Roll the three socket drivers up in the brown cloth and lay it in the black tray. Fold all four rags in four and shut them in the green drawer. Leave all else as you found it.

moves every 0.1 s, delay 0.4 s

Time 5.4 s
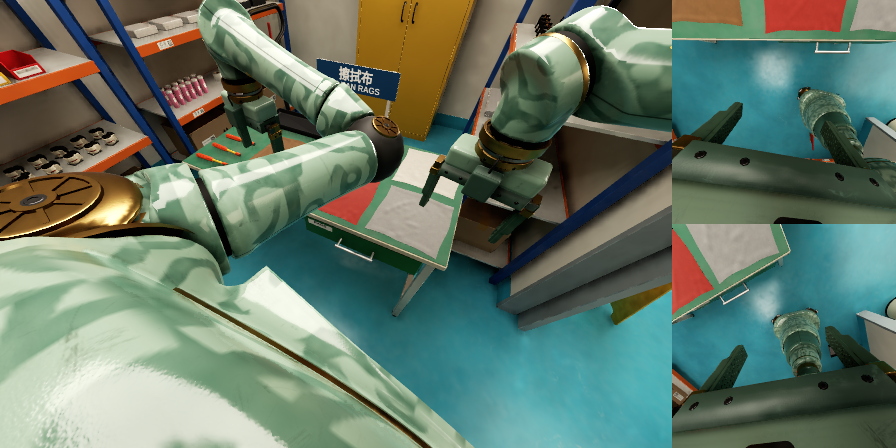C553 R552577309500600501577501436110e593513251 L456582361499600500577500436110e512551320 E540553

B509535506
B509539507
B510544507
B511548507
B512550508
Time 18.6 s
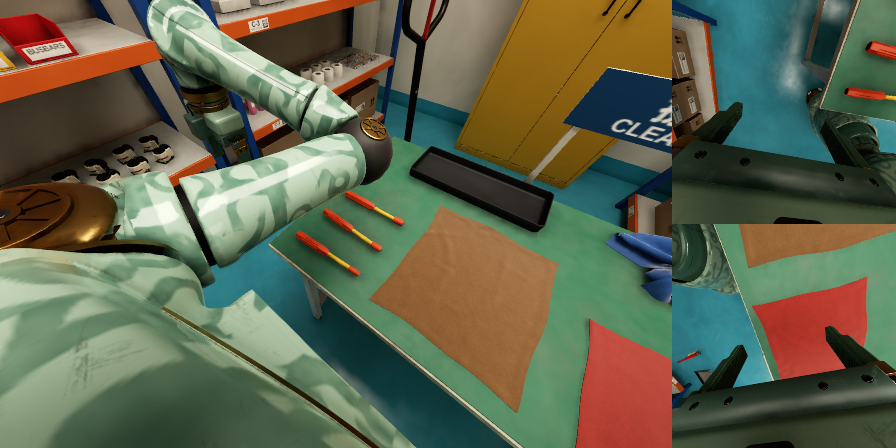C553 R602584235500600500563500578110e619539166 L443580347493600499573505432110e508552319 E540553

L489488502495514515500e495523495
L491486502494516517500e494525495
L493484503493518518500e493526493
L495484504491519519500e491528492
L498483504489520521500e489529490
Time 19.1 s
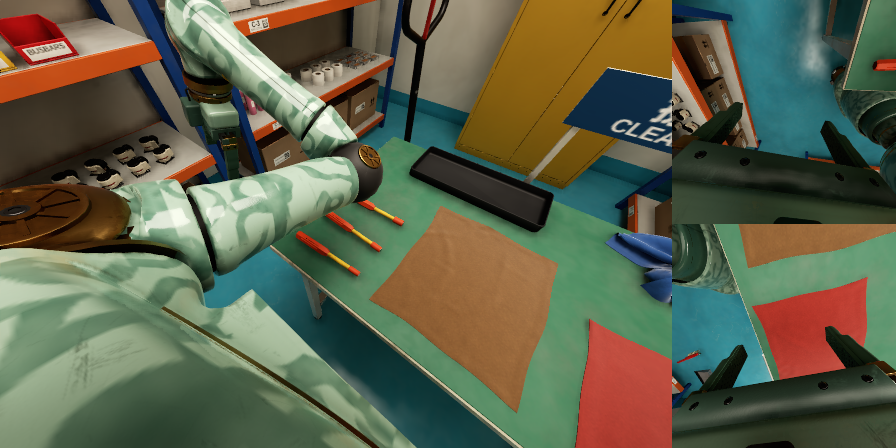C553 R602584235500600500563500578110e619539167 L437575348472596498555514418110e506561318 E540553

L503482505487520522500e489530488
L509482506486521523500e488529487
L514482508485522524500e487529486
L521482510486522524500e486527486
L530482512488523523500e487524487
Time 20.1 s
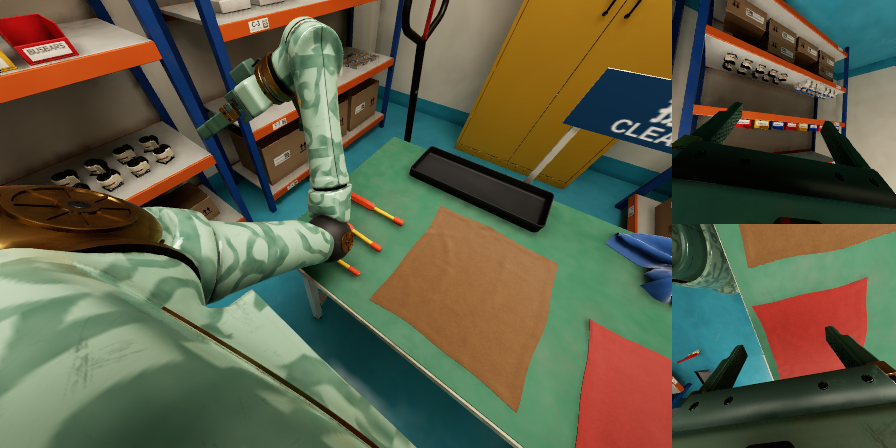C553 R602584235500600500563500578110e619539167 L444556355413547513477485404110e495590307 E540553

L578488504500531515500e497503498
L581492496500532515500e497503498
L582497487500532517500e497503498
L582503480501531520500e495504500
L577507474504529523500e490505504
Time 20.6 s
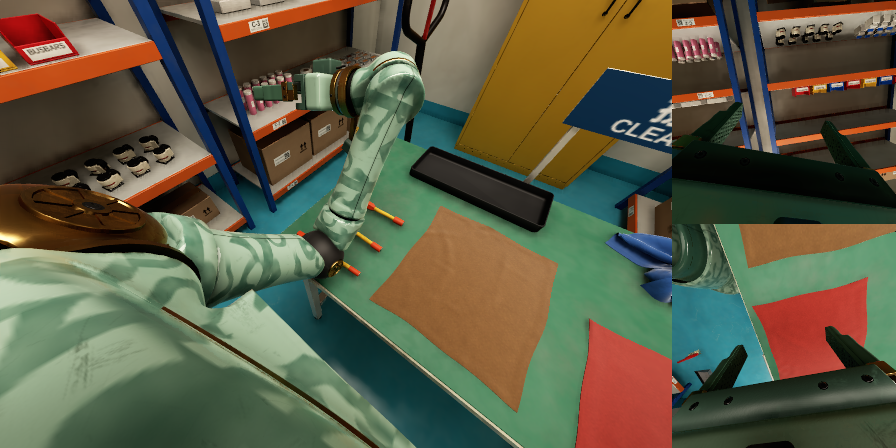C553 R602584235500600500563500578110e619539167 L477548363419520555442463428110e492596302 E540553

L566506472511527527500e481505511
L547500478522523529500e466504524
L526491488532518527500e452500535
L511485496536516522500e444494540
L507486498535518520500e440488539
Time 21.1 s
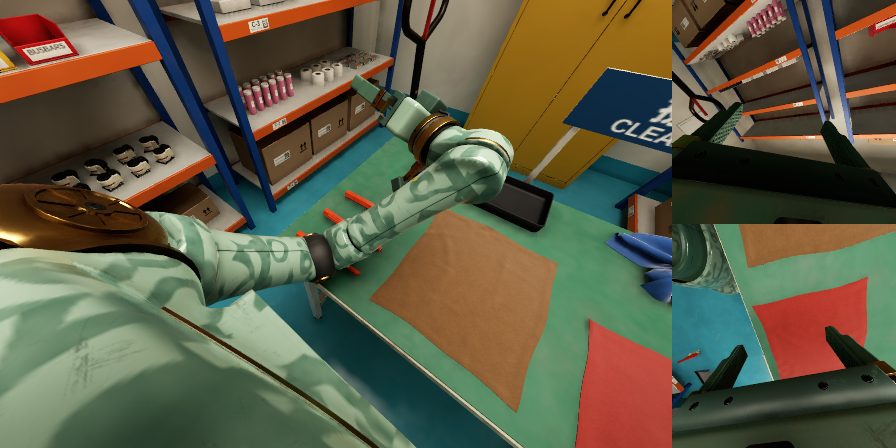C553 R602584235500600500563500578110e619539167 L521548355459496591430437466110e489598302 E540553

L508493495532520522500e439482535
L510503490529522525500e438477529
L512511482526523527500e442475522
L515515472525522528500e452478515
L517515462526520527500e464483508
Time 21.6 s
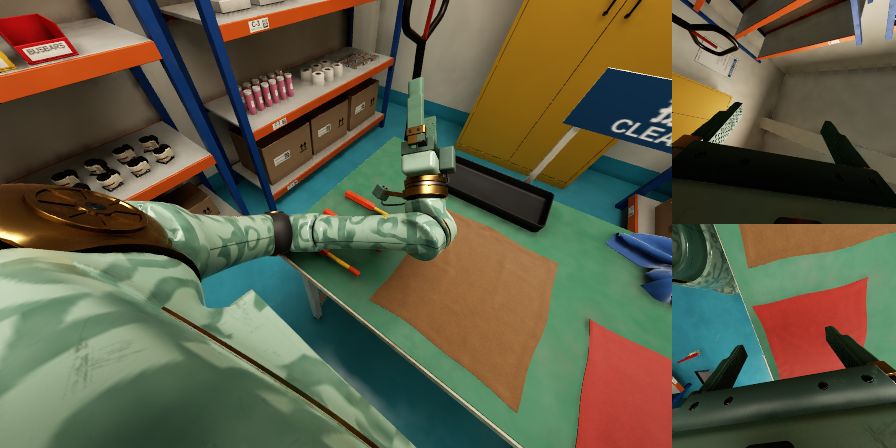C553 R602584235500600500563500578110e619539166 L536545348506438578451430449110e464597318 E540553

L519514455528517525500e475489504
L520514452529513523500e486494501
L522518455530510523500e493498500
L522521463530506522500e498498501
L522525474528503522500e502497503
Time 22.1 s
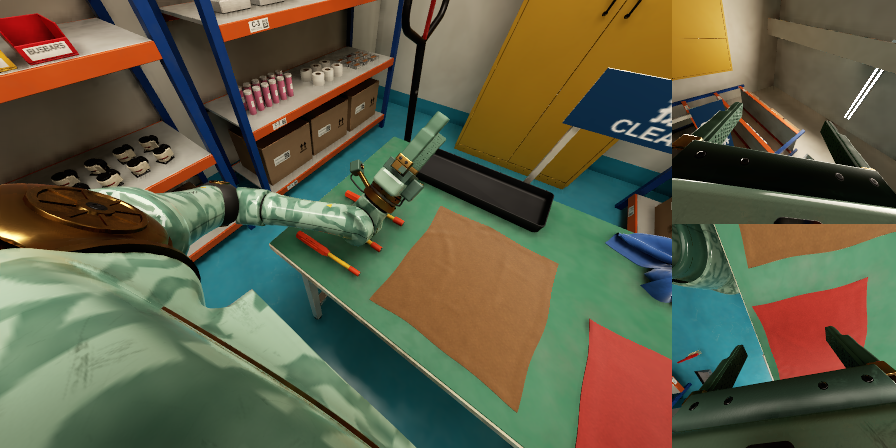C553 R602584235500600500563500578110e619539166 L544552336565430530462437433110e438587327 E540553

L521526484525502523500e504494506
L518528492522501525500e506490509
L515529498519500525500
L510530501516501526500e508484513
L504530502514502527500e508481514
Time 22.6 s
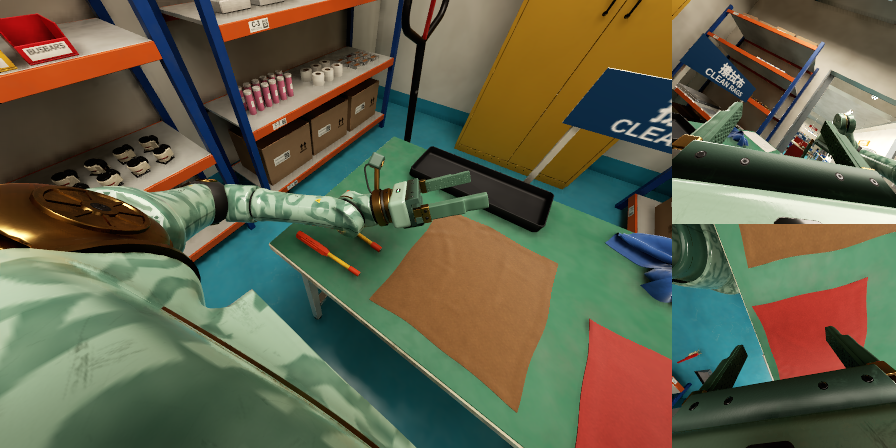C553 R602584235500600500563500578110e619539167 L556565315591461488473464411110e434586327 E540553

L498531502512504527500e508479513
L492530503512505526500e508478513
L486527503512505526500e507478513
L481524503512506526500e507478512
L477521504512507525500e506478510
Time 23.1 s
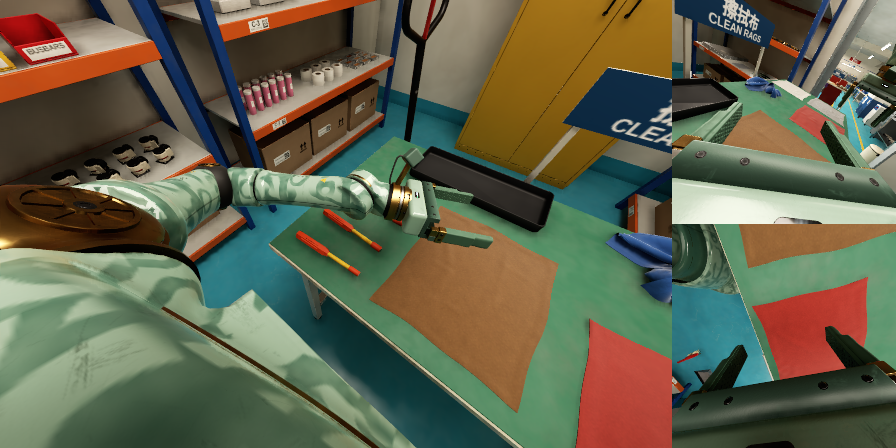C553 R602584235500600500563500578110e619539167 L563582313597513481482485403110e438579333 E540553

L474518505511508523500e505479509
L471515506511508522500e504479508
L470511508510508521500e504480507
L469507508510508520500e504481506
L469505509510509519500e504482505
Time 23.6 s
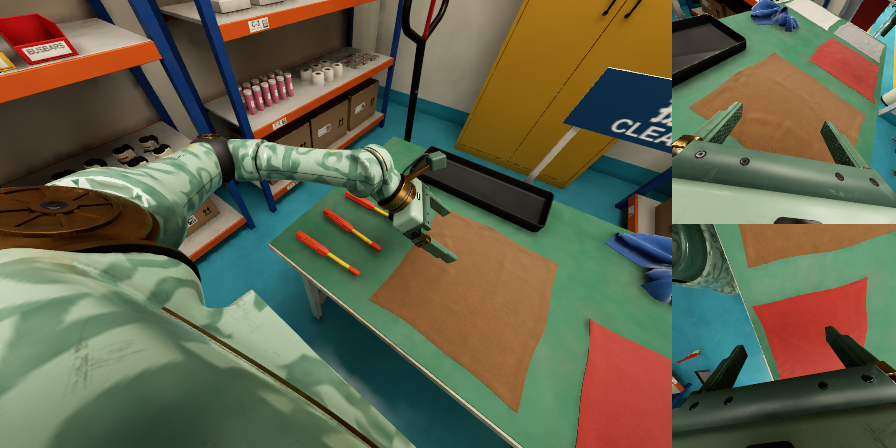C553 R602584235500600500563500578110e619539167 L555596315577560479477497403110e441568339 E540553

L470502510509509518500e503483504
L471499510508508516500
L473497510508508515500
L475496510507508513500
L477495510506507512500
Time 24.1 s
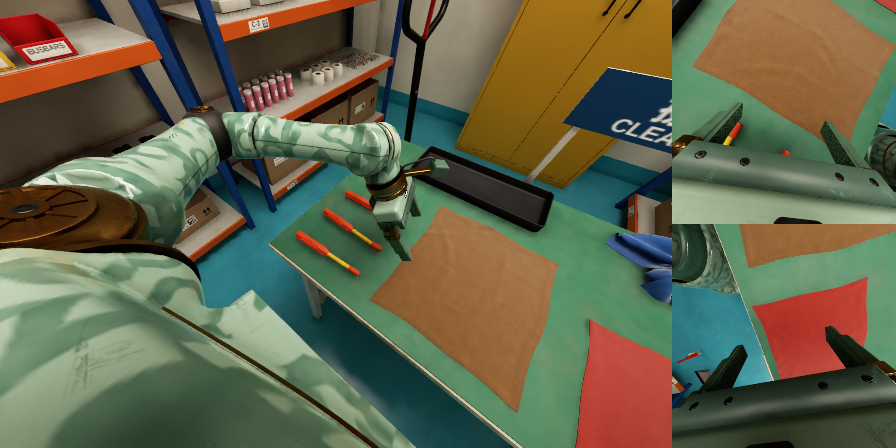C553 R602584235500600500563500578110e619539167 L538602319546587484462503408110e442557342 E540553

L479494509506506511500
L481493508505506510500
L484494507504506509500e501494501
L486494507504505507500
L488495506503504506500
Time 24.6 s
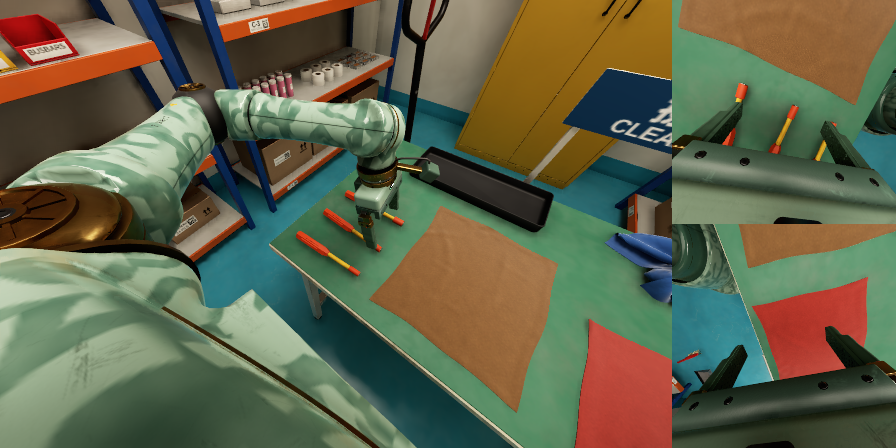C553 R602584235500600500563500578110e619539167 L524601325520598491448503415110e443549344 E540553

L491495504503503505500
L493496503502502504500
L495498502501502503500
L497499502
L499499500
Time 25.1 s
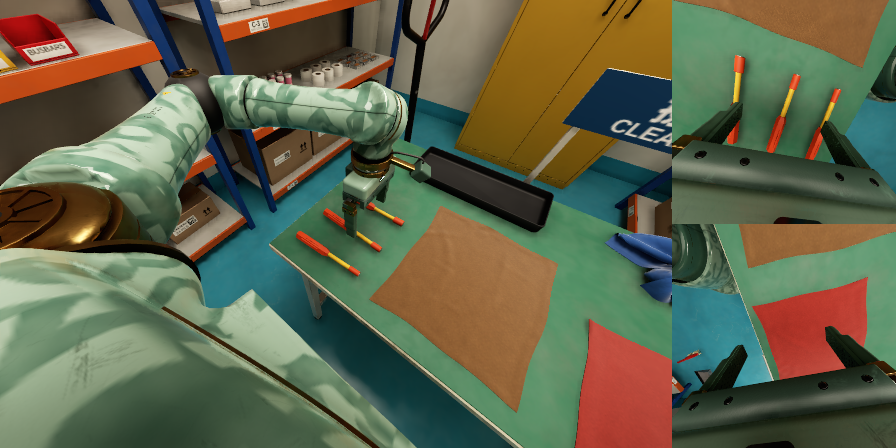C553 R602584235500600500563500578110e619539167 L515597329504600498439501421110e442545344 E540553

hold
hold
hold
L500504500500500500490
L499510500500501500473
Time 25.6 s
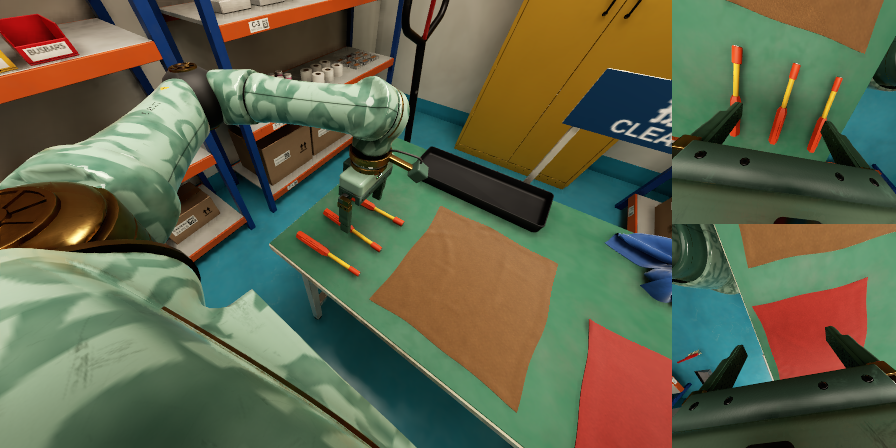C553 R602584235500600500563500578110e619539167 L513596330500600500437500423110e443544344 E540553

L499516499501502500500
L499520499501502500482
L499522499500502500500
L499522499500502499483
L498522499
L498520499500501500492
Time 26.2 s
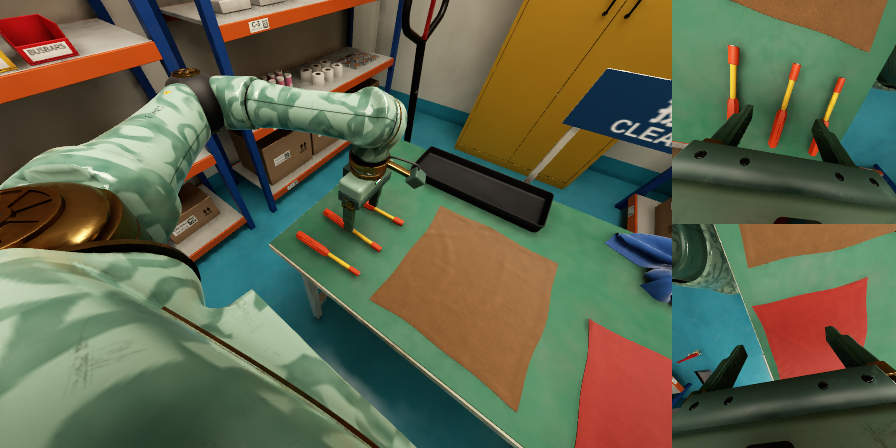C553 R602584235500600500563500578110e619539167 L513601330500600500436500423083e443546344 E540553

L499516499500501500500
L500511500500502500500
L500505500500501500500
hold
L499500499
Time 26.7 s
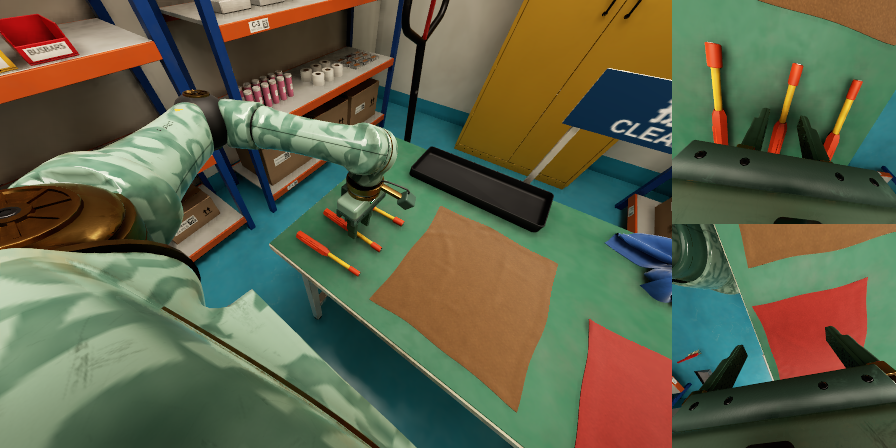C553 R602584235500600500563500578110e619539167 L512613330500600500434500425040e442553343 E540553

hold
hold
hold
L500500500
L500501500
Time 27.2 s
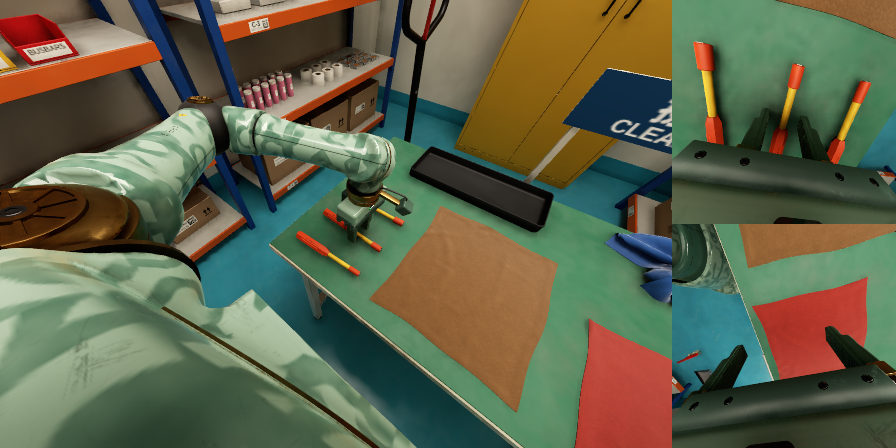C553 R602584235500600500563500578110e619539167 L512616330500600500433500426040e442555343 E540553

L500502499
L500503499
L500503500
L499503500
L499502500
L500502500
L500503500
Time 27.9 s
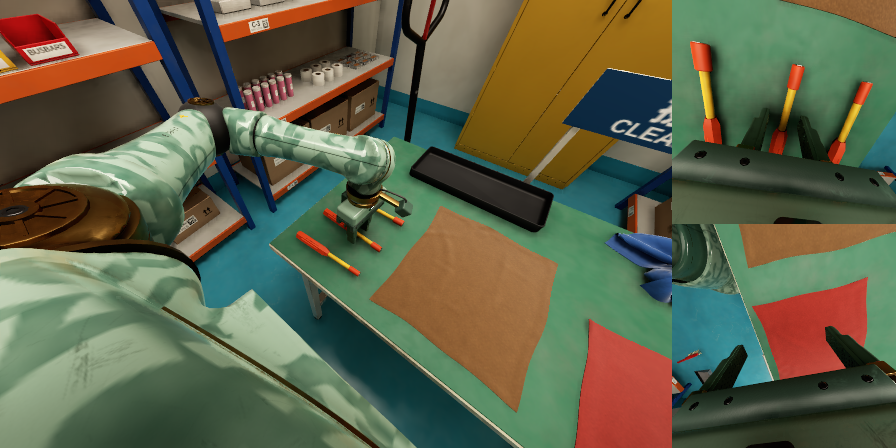C553 R602584235500600500563500578110e619539167 L512617329500600500433500426040e442555343 E540553

L500503500
L500500500
hold
hold
hold
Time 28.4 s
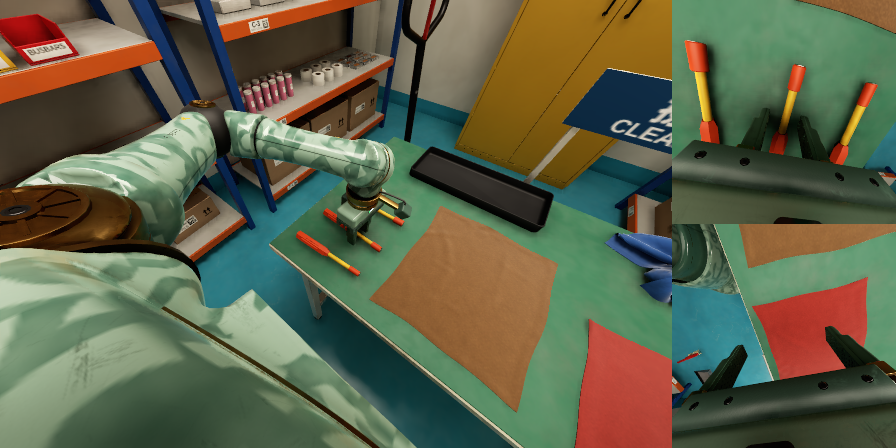C553 R602584235500600500563500578110e619539167 L512618330500600500432500426040e442556343 E540553

hold
hold
L499499499
L499498499
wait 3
L499499500500500500460
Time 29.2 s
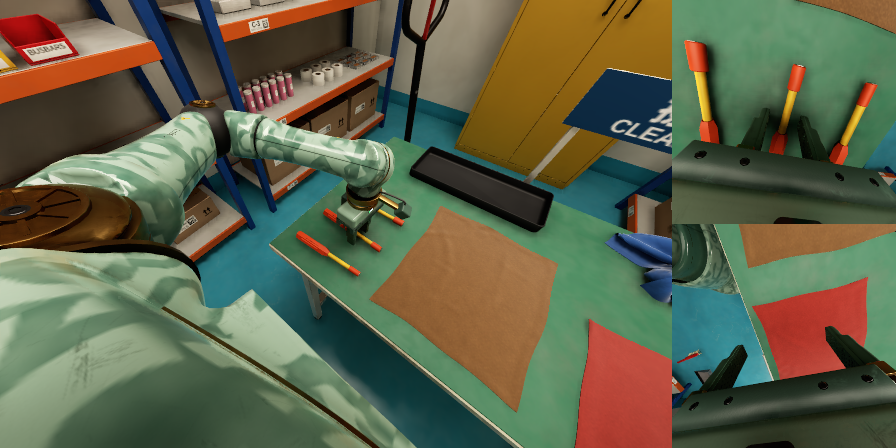C553 R602584235500600500563500578110e619539167 L512618329500600500433500426040e442556343 E540553

hold
hold
hold
hold
hold
L502491498
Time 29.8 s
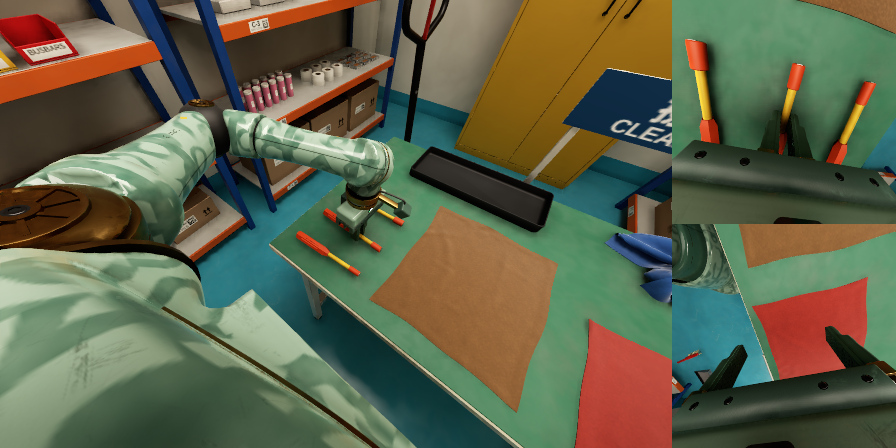C553 R602584235500600500563500578110e619539167 L512618329500600500433500426009e442556343 E540553

L504482496
L509476493
L514475490
L521482485500499500500
L526492480
L528497478500499500500
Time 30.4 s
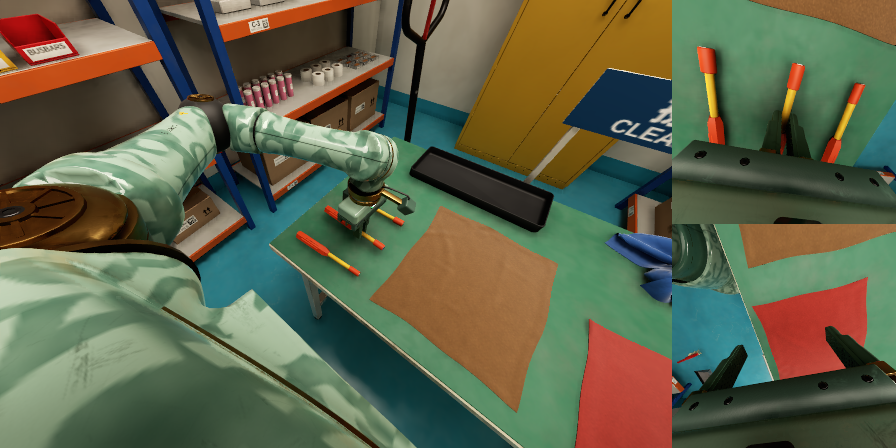C553 R602584235500600500563500578110e619539167 L513613328500600500433500426009e443554343 E540553

L529498478500499500500
L529499478
L529499478500499499500
L529498478
L529498478500499500500
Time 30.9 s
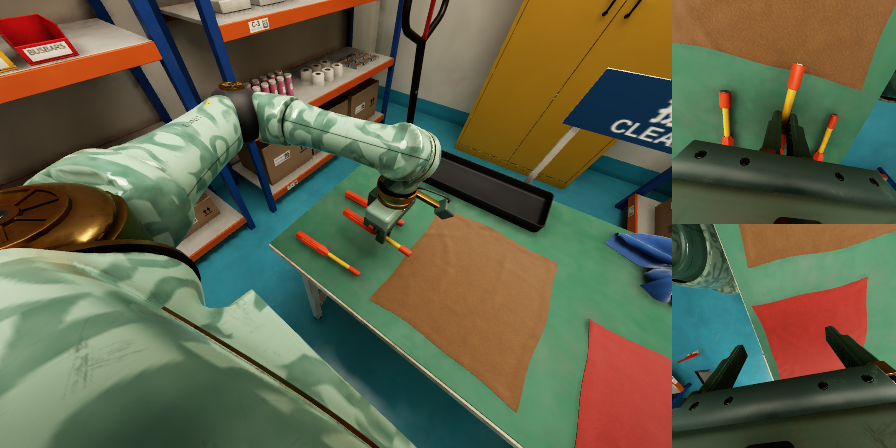C553 R602584235500600500563500578110e619539167 L526607319500600500434500425009e457550344 E540553

L529499478500499500500
L529499478500499499500
L529499478500499499500
L529499479
L529499479500499500500
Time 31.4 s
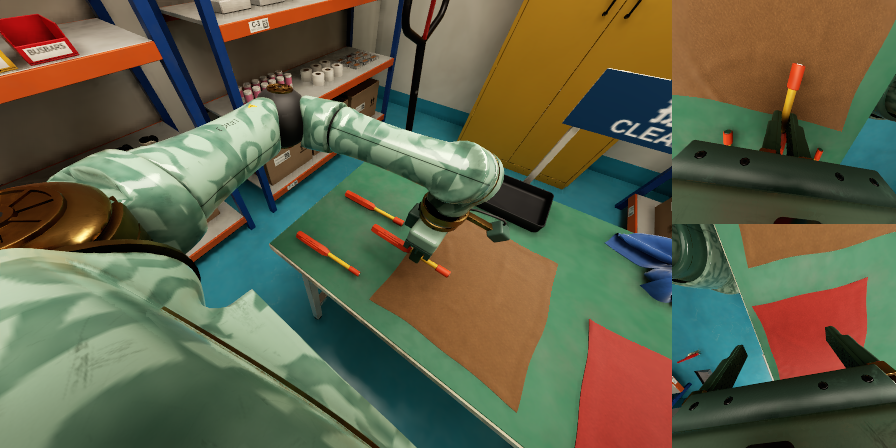C553 R602584235500600500563500578110e619539167 L543606307499600500435500424009e477549340 E540553

L528501478e528505480
L526509480
L523516483
L517516487
L511512492
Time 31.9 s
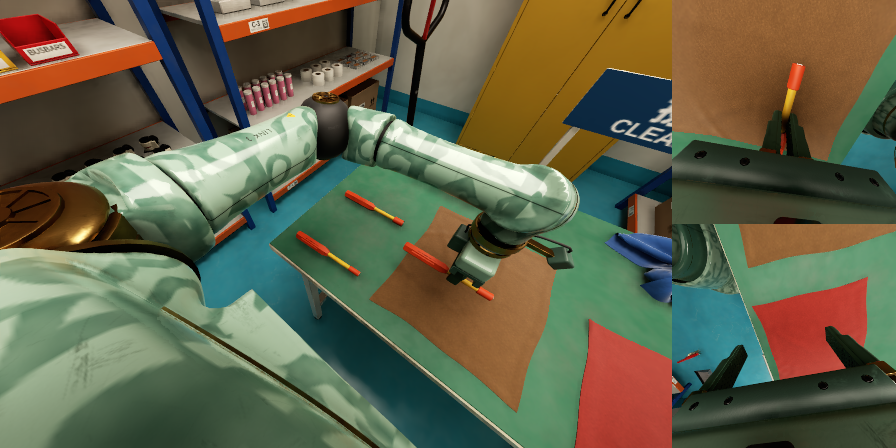C553 R602584235500600500563500578110e619539167 L559606296499600500437499423009e495548331 E540553

L505507496
hold
hold
hold
hold
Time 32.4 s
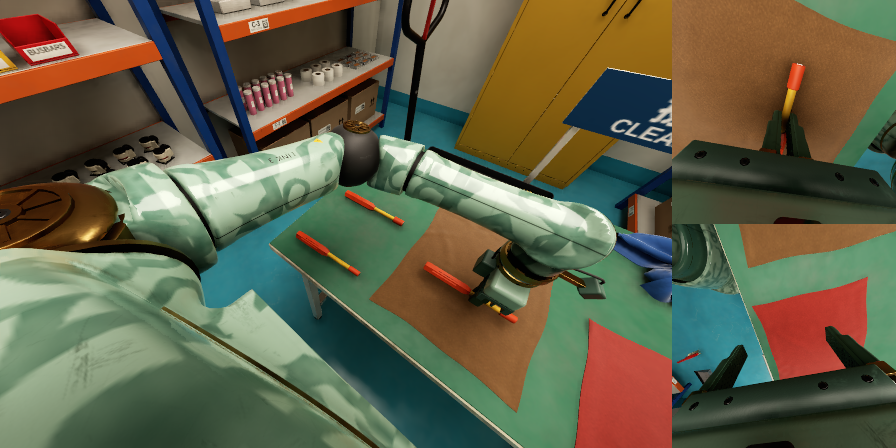C553 R602584235500600500563500578110e619539167 L569613289499600500437499423009e505554322 E540553

hold
L499498500
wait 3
L499501499
L499502499
L500503500
L500503500
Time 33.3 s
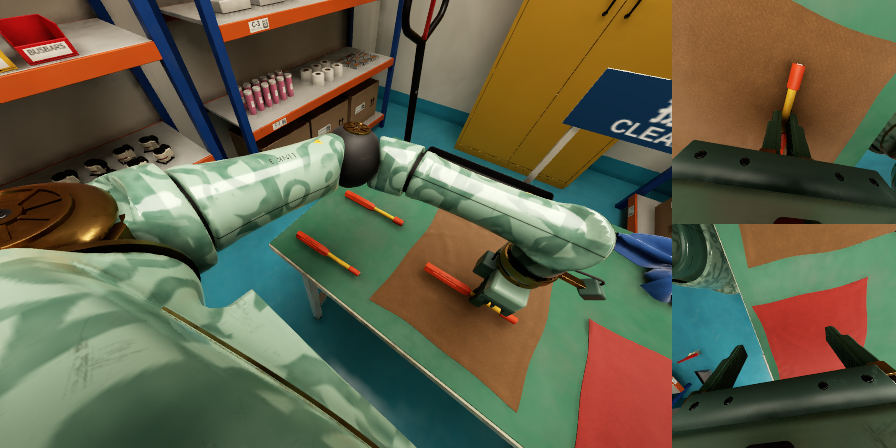C553 R602584235500600500563500578110e619539167 L569613289500600500437500423009e505554321 E540553

L499504500
L499504499
L499503500
L500503500
L500503500
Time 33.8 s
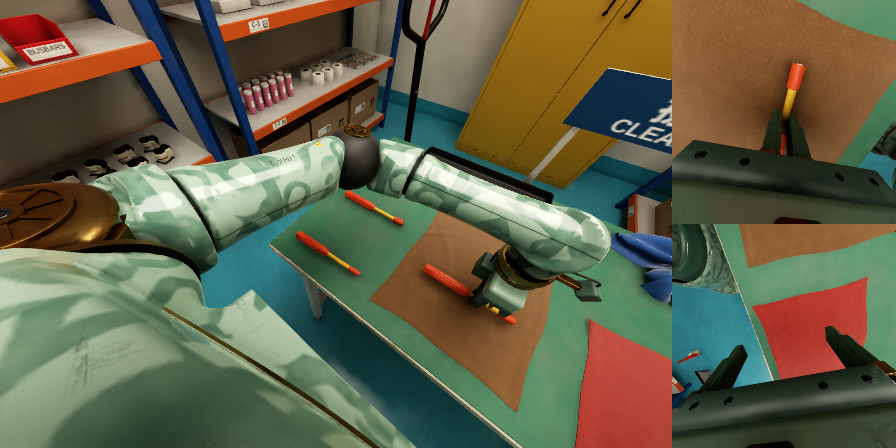C553 R602584235500600500563500578110e619539167 L569615289500600500437500423009e505555321 E540553

L500503499
L500502500
L499501500
L499499500
hold
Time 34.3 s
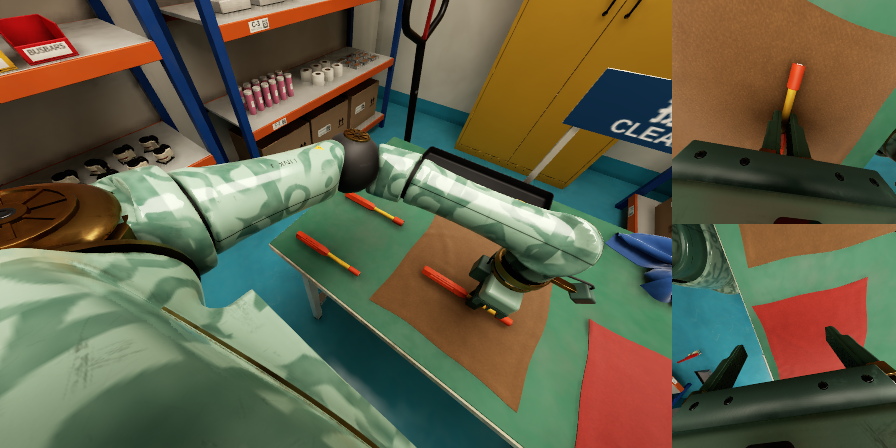C553 R602584235500600500563500578110e619539167 L569617289500600500436500423009e505557321 E540553

hold
hold
hold
hold
L500500499500500500519
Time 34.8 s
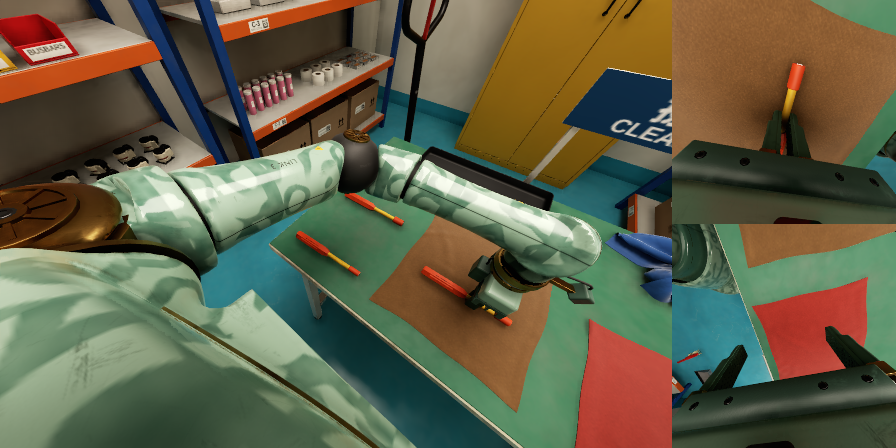C553 R602584235500600500563500578110e619539167 L569618289500600500437500423009e505557321 E540553

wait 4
L499499500
hold
hold
L500498500500500499503
L500490500
L498480501501500500505
L494474507
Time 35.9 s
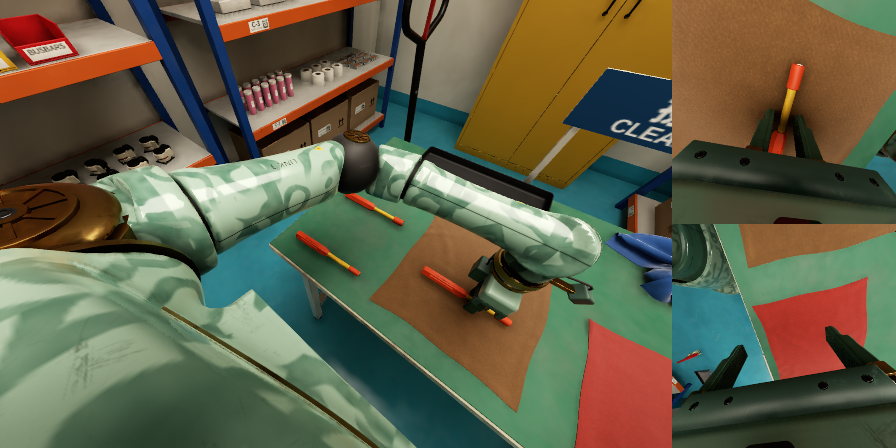C553 R602584235500600500563500578110e619539167 L569618289500600500437500423028e505557321 E540553

L490475515500499500500
L484483526
L480492533
L478497536
L477498536500500500503
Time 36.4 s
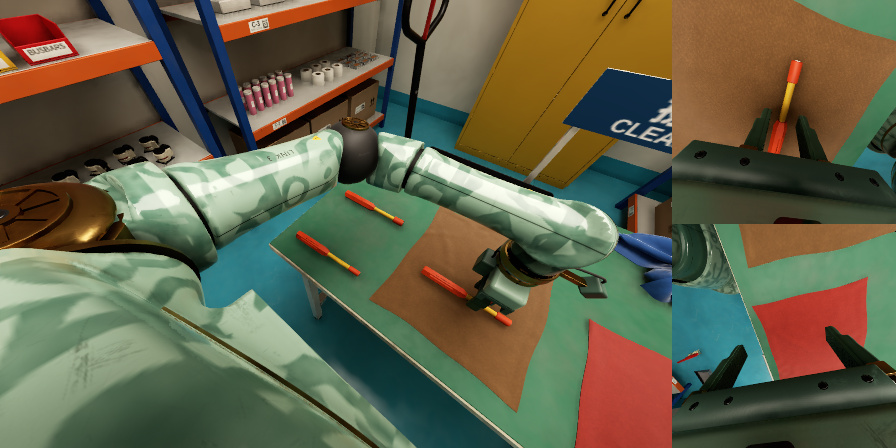C553 R602584235500600500563500578110e619539167 L568610290500600501437501423036e504552323 E540553

L477498536
L477498536
L477499536
L477500536
L477500535
